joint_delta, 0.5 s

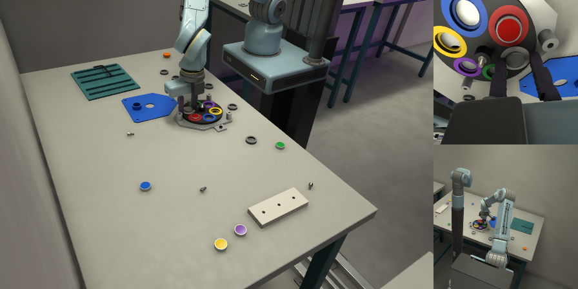R joints -12 49 29 96 -45 51 -48, 532 280 31, 0 1 -100, 100 0 0, 30. Torso joints 531. Base. Camera 923 1000 543, -44 -65 -62, -85 52 6

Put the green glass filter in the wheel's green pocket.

R507472523498500541488500 T499
